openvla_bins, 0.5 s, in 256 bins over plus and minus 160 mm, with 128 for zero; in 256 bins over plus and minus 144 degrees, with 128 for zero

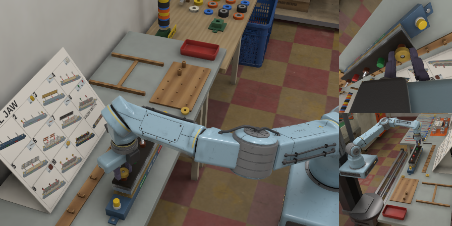R -116 153 1177, 1 75 66, -72 46 -52, 27. Base. Camera 1003, 0 -75 -66

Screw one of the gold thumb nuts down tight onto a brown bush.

128 126 130 128 121 122 149 128 128 128
